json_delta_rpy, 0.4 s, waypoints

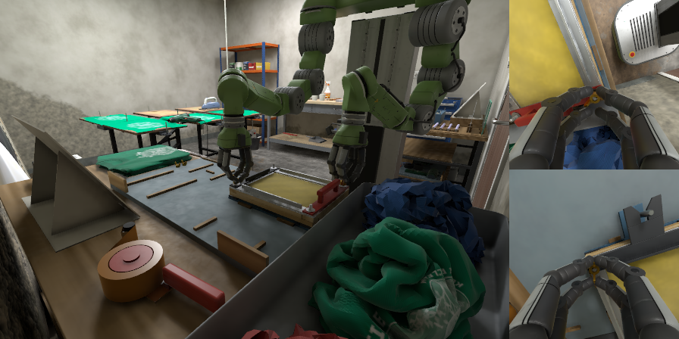R 591 -159 90, 0 0 -100, -95 32 0, 0, tips 18 -6 146, 18 7 146, -18 7 146, -18 -7 146. L 398 92 95, 10 0 -99, -93 37 -10, 3, tips 18 10 147, 18 -9 147, -18 -9 147, -18 9 147. Base. Camera 1073 334 356, -71 -62 -33, -65 76 -1

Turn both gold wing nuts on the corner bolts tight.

{"right": {"position": {"x": -0.5, "y": 0.8, "z": -2.8}, "rotation": {"roll": 0.0, "pitch": 0.6, "yaw": -49.8}, "thumb": {"thumb_x": 0.0, "thumb_y": 13.3, "thumb_z": -6.5}, "index": {"index_x": 0.0, "index_y": -19.5, "index_z": -9.5}, "middle": {"middle_x": 0.0, "middle_y": -17.4, "middle_z": -9.1}, "ring": {"ring_x": 0.0, "ring_y": 17.9, "ring_z": -9.2}}, "left": {"position": {"x": 1.5, "y": 0.0, "z": -1.5}, "rotation": {"roll": 4.5, "pitch": 2.3, "yaw": -49.7}, "thumb": {"thumb_x": 0.0, "thumb_y": 0.1, "thumb_z": -0.7}, "index": {"index_x": 0.0, "index_y": -0.1, "index_z": -0.3}, "middle": {"middle_x": 0.0, "middle_y": 0.1, "middle_z": 0.0}, "ring": {"ring_x": 0.0, "ring_y": 0.8, "ring_z": -0.3}}}
